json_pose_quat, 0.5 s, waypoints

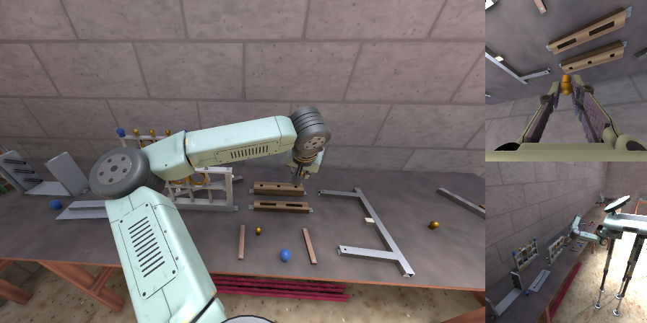R 683 -162 219, 49 -23 -84, 41 91 -1, 20. Base. Head 4 35. Camera 244 7 559, 82 6 -57, 7 -100 0
{"arm": {"position": [0.683, -0.162, 0.219], "rotation": [0.274, 0.199, 0.939, -0.065], "gripper": 0.020}, "base": [0.000, 0.000, 0.000], "head": [0.072, 0.602]}

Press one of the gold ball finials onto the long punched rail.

{"arm": {"position": [0.687, 0.026, 0.275], "rotation": [0.277, -0.010, 0.961, -0.004], "gripper": 0.000}}
